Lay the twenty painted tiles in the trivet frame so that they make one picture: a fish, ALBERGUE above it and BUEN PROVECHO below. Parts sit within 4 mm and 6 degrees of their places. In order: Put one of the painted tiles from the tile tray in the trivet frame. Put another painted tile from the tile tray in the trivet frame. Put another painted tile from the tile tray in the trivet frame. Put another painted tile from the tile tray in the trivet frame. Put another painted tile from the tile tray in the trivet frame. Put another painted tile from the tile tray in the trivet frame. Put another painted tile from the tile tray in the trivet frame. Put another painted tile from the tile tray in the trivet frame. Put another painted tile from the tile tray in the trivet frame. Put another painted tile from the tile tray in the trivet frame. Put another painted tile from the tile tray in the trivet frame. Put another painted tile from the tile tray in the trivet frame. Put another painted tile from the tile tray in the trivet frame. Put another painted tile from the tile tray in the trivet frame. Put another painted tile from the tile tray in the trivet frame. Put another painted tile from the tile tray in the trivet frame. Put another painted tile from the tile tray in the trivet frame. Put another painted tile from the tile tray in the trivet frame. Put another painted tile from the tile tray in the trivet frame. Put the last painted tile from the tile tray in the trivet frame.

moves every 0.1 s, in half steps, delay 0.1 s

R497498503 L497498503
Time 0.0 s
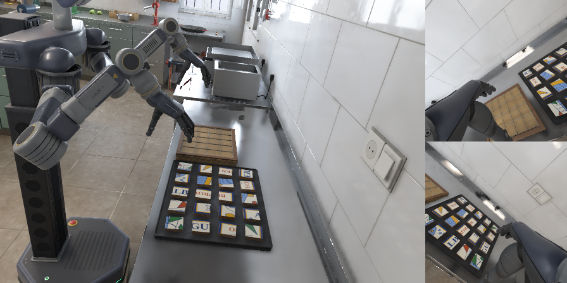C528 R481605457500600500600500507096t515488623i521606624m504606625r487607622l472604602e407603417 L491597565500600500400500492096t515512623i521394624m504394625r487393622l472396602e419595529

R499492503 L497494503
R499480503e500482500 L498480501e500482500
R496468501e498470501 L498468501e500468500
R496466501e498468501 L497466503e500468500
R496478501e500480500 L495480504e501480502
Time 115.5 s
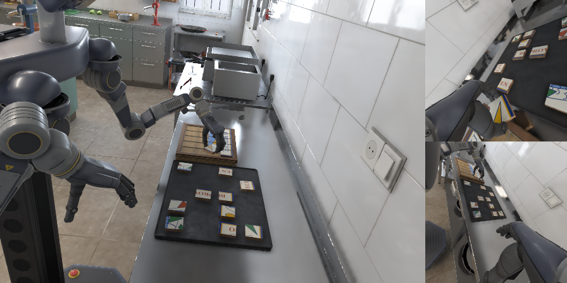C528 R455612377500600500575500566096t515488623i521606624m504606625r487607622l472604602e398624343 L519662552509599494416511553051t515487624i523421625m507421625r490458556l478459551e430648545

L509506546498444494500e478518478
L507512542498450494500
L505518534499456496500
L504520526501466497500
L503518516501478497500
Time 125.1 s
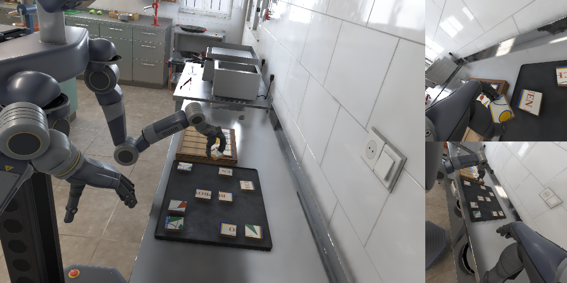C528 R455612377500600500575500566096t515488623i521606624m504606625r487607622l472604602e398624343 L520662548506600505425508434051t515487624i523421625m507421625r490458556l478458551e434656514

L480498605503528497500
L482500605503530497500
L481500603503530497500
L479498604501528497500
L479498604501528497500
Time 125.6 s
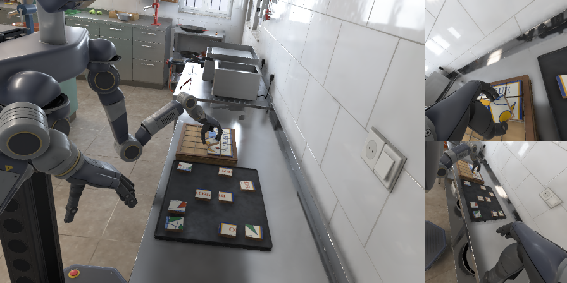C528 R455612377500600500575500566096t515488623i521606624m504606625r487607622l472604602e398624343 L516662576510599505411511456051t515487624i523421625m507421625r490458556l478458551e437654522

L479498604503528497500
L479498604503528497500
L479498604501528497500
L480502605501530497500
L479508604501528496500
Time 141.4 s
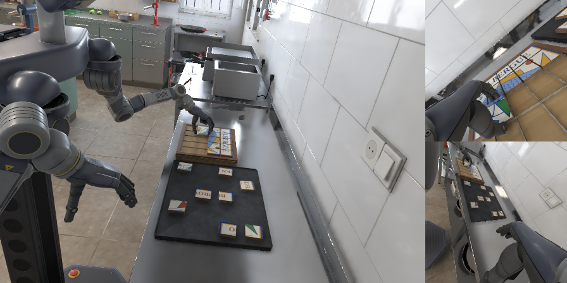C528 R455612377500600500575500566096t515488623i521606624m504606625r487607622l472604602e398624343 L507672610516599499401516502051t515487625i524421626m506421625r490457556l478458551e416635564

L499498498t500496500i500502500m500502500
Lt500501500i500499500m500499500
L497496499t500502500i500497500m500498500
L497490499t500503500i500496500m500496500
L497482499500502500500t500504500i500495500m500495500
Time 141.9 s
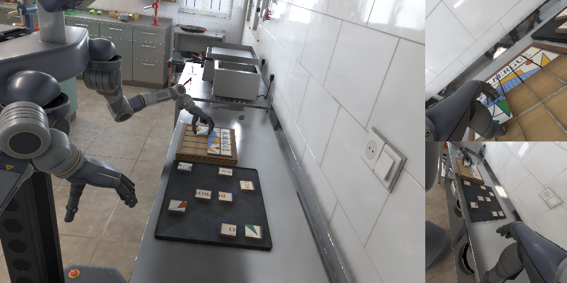C528 R455612377500600500575500566096t515488623i521606624m504606625r487607622l472604602e398624343 L507672609515599499401515502056t514490625i524419625m506419626r490457556l478458551e416635564

L496474489500508500500t500508500i500491500m500490500r500502504l501502503
L494470475501514502500t500506500m500492500r500501503l500501503
L490470457501526502500r500502507l501502506e490492508
L488474439501536502500r500500504l500501503e489494506
L485482423501544504500e494498502
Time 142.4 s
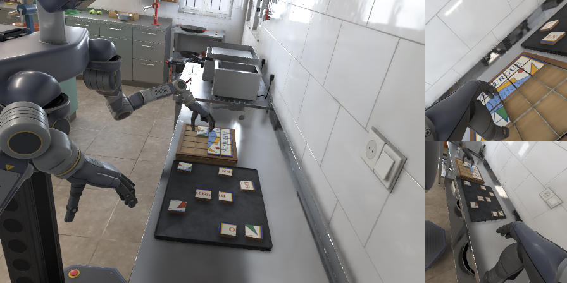C528 R455612377500600500575500566096t515488623i521606624m504606625r487607622l472604602e398624343 L505664598513599497404514524072t514497625i524410626m506410625r490459562l478461556e414633566

L482488413502550506500r500500502l500500502e497500499
L483494409502552506500r500500502e502500499
L482498407501554504500r500500502e504502499
L482498407501554504500t501499500r500500502l501500502e508502498
L483498409501552504500e510502499
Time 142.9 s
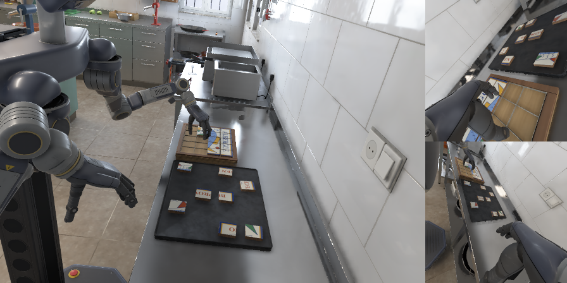C528 R455612377500600500575500566096t515488623i521606624m504606625r487607622l472604602e398624343 L501663576507600495424509564073t515497625i524410626m506410625r490459565l478461558e414634565

L483500409502552506500r500501501e513500500
L483500409503552503500r500501501e515500501
L481498409503552503500
L481500409503552503500
L483504409505552503500
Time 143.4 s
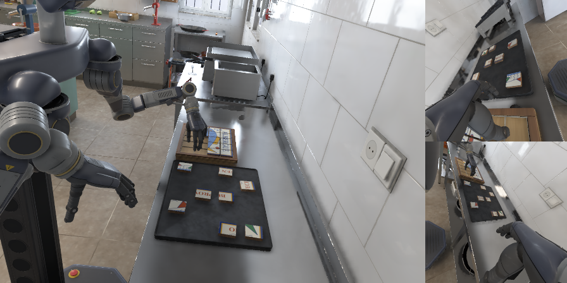C528 R455612377500600500575500566096t515488623i521606624m504606625r487607622l472604602e398624343 L496664549501600497468503595072t515497625i524410626m506410625r490460566l479461560e418635565

L484510411504552501500
L484518419503546501500e523502494
L483522430503540501500e522502495
L487524447503530501500
L493524465500520500500
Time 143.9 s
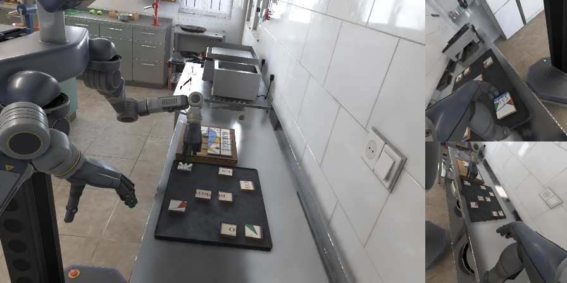C528 R455612377500600500575500566096t515488623i521606624m504606625r487607622l472604602e398624343 L492668531499600500503500600072t515497625i524410626m506409625r490460566l479461560e424636563

L496516482500510500500
L498508492500504500500
L497502499
hold
L498500501
hold
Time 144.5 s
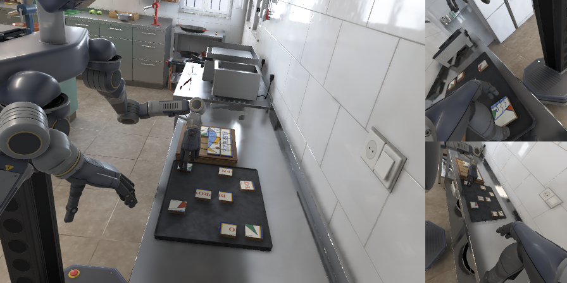C528 R455612377500600500575500566096t515488623i521606624m504606625r487607622l472604602e398624343 L492671528500600500508500600072t515497625i524410626m506409625r490460566l479461560e425637562

hold
hold
L499500503
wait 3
L498510501t500496500i500505500m500505500
L499518503499500498500
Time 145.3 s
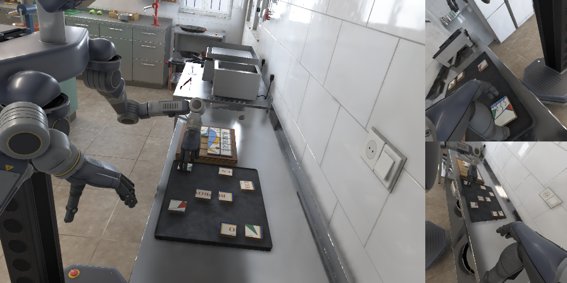C528 R455612377500600500575500566096t515488623i521606624m504606625r487607622l472604602e398624343 L492673529500600500508500600068t515495625i524412626m506412626r490460566l479461560e425637561

L499518503t500496500m500505500
L498514501t500496500i500505500m500505500
Lt500496500i500505500m500505500
Lt500496500i500505500m500505500
Lt500496500i500505500m500505500
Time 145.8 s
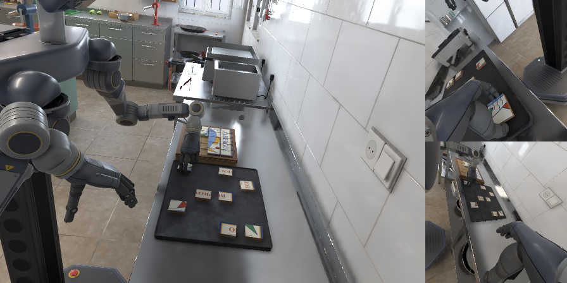C528 R455612377500600500575500566096t515488623i521606624m504606625r487607622l472604602e398624343 L492675529500600500508500600055t515489625i524419626m506419626r490460566l479461560e424638560

Lt500496500i500505500m500505500
Lt500501500i500501500m500501500
Lt500495500i499502500m500502499r500500499
Lt500488499i499504499m500504498r500500497l500500497
Lt501484498i499506499m500506498
Lr500500497l501500497
Lt501485498i500508499m500508499r500500497l501499498
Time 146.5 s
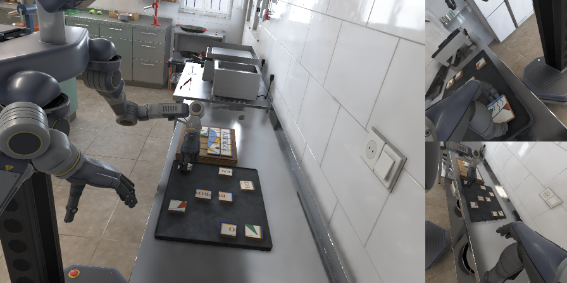C528 R455612377500600500575500566096t515488623i521606624m504606625r487607622l472604602e398624343 L492675529500600500508500600051t515487624i523421625m506421625r490460563l479461557e424638560

Ll501499498
L498490501r500500497l500500498
L498476501l500500498
L501464508500494500500r500499497l500500498
L502456520498486501500
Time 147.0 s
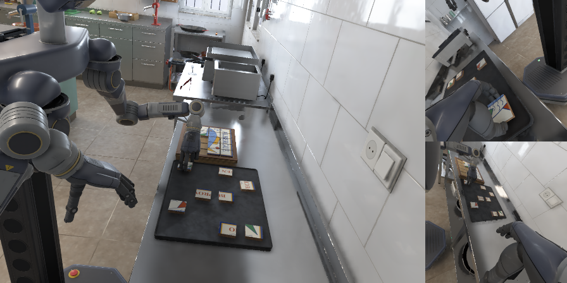C528 R455612377500600500575500566096t515488623i521606624m504606625r487607622l472604602e398624343 L492672529500600500507500600051t515487624i524421625m506421625r490460560l479460554e424637561

L506458538497474499500r500499498l500499498
L510464551497464499500e481490513
L512474563496456499500r500499498e476492510
L515482571496450499500e474498504
L516490575495448497500e475502500
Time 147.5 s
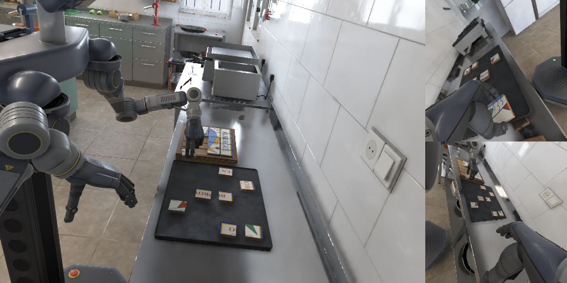C528 R455612377500600500575500566096t515488623i521606624m504606625r487607622l472604602e398624343 L495663542501600497476503597051t515487624i524421625m506421625r490458557l478459552e419635564

L516496575495448497500
L514500575497448497500r499499499l500499499
L513500573497448497500
L515498573497448497500
L515498573497448497500
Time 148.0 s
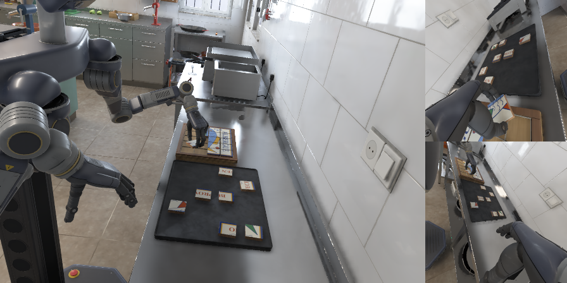C528 R455612377500600500575500566096t515488623i521606624m504606625r487607622l472604602e398624343 L501662564506600494429508570051t515487624i524421625m506421625r489457556l478458551e414637562

L513498573499446496500e484504495
L513500573498446494500e484504497
L513502573498448494500
L515508571501450496500
L514512563501454496500
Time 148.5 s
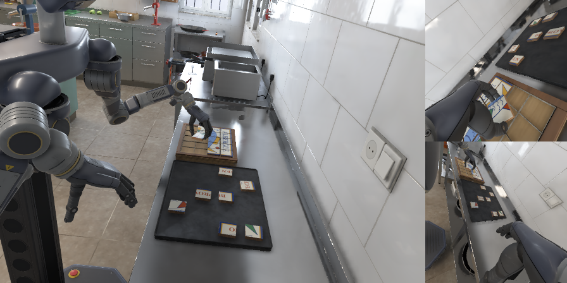C528 R455612377500600500575500566096t515488623i521606624m504606625r487607622l472604602e398624343 L505663585512599496405513527051t515487624i524421625m506421625r489457556l478458551e411638561

L511516553501460496500
L509518539501470496500
L504516526501480497500
L501512515502488499500
L500506506
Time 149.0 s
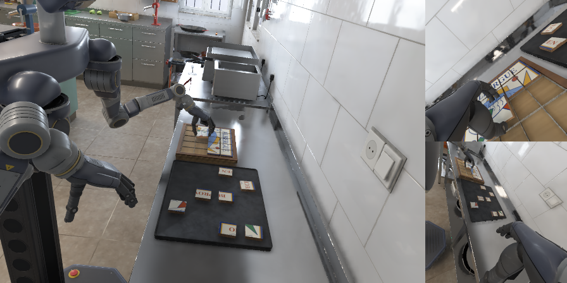C528 R455612377500600500575500566096t515488623i521606624m504606625r487607622l472604602e398624343 L508668595515599500401515502051t515487624i524421625m506421625r489457556l478458551e412641558

hold
L497498499500500500500
L497498499
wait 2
L496498499501500497500
L491498499
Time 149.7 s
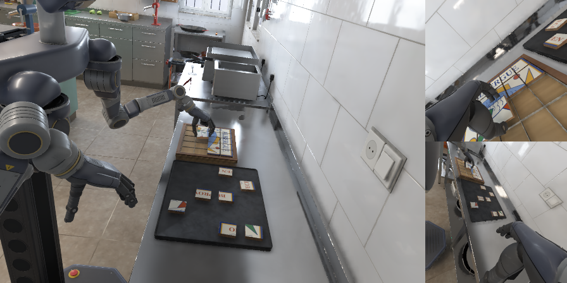C528 R455612377500600500575500566096t515488623i521606624m504606625r487607622l472604602e398624343 L508668595516599500401516502051t515487624i524421625m506421625r489457556l478458551e412641558

L493504498
L497510499
L499516498500498500500
L497516499
L497510499
